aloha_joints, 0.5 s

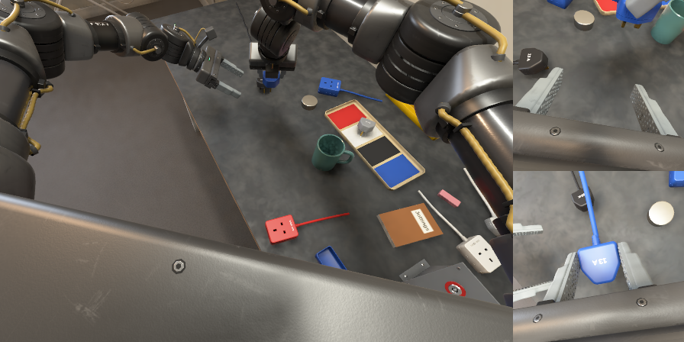R joints 90 -13 -88 54 -75 -26 -37, 665 90 189, 49 7 -87, 15 -99 0, 48. L joints 87 35 -120 66 -10 44 -112, 671 194 130, 13 -81 -57, -99 -16 0, 84. Torso joints 750. Base. Camera 114 15 628, 47 10 -88, 21 -98 0
[1.524, 0.618, -2.089, 1.147, -0.166, 0.769, -1.952, 0.76, 1.572, -0.220, -1.534, 0.934, -1.301, -0.453, -0.638, 0.43, 0.750, 0.000, 0.000, 0.000]

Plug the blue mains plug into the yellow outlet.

[1.525, 0.615, -2.088, 1.151, -0.167, 0.764, -1.950, 0.76, 1.572, -0.212, -1.532, 0.946, -1.302, -0.455, -0.635, 0.32, 0.750, 0.000, 0.000, -0.159]
